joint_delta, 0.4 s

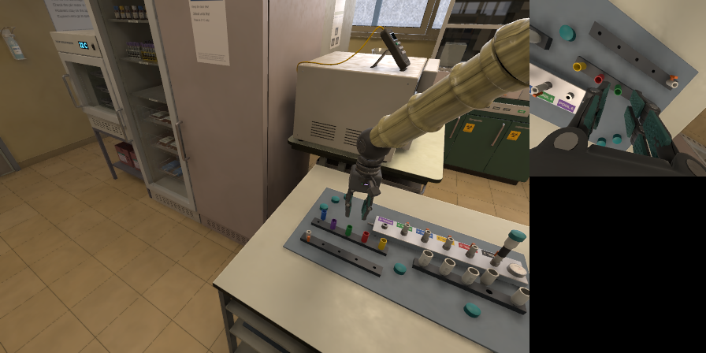R joints 138 13 15 101 -30 -43 35, 760 -201 148, 0 -1 -100, 16 99 -1, 36. Torso joints 655. Base. Camera 139 11 672, 82 11 -56, 13 -99 0

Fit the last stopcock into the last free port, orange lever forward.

R473438551509496533520500 B500500500
